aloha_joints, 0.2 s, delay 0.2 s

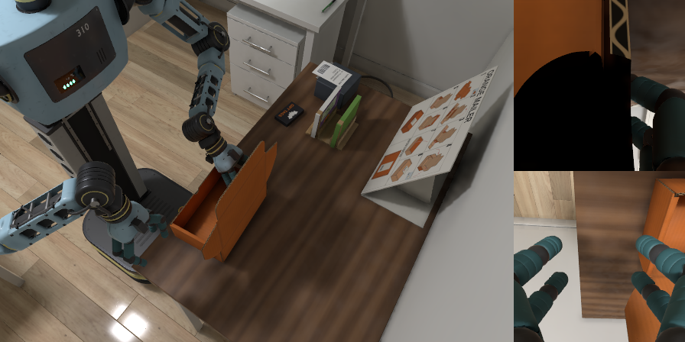R joints 31 45 -35 124 48 -104 -45, 446 -207 966, 26 2 -97, -7 100 0, 61, tips 19 -39 131, 19 38 131, -19 38 131, -19 -38 131. L joints 26 36 -65 109 -6 -71 -15, 500 122 836, 72 5 -69, -7 100 0, 5, tips 18 10 129, 19 -11 128, -19 -11 129, -19 9 130. Torso joints 744. Base. Camera 820 -341 1776, -29 45 -84, 83 56 1
[0.447, 0.624, -1.134, 1.900, -0.109, -1.239, -0.258, 0.04, 0.018, 0.010, 0.129, 0.019, -0.011, 0.128, -0.019, -0.011, 0.129, -0.019, 0.009, 0.130, 0.545, 0.781, -0.604, 2.165, 0.841, -1.817, -0.790, 0.54, 0.019, -0.039, 0.131, 0.019, 0.038, 0.131, -0.019, 0.038, 0.131, -0.019, -0.038, 0.131, 0.744, 0.000, 0.000, 0.000]

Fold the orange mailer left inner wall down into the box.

[0.441, 0.630, -1.136, 1.896, -0.126, -1.226, -0.248, 0.00, 0.018, 0.006, 0.127, 0.019, -0.001, 0.123, -0.019, 0.000, 0.124, -0.019, -0.006, 0.122, 0.552, 0.772, -0.612, 2.160, 0.835, -1.822, -0.788, 0.54, 0.018, -0.039, 0.131, 0.019, 0.038, 0.131, -0.019, 0.038, 0.131, -0.019, -0.038, 0.131, 0.744, 0.008, 0.073, -0.025]
